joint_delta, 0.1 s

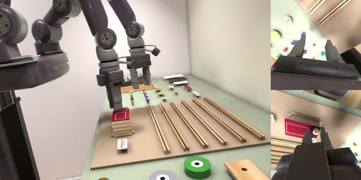R joints -10 5 64 97 0 14 165, 334 -143 81, 0 0 -100, -41 91 0, 27. L joints -23 55 -11 110 0 26 151, 446 30 104, 0 0 -100, -78 -62 0, 57. Torso joints 752. Base. Camera 369 -836 292, 5 97 -23, 99 -9 -12

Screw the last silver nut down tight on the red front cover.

R497487496510486504491497 B500500500
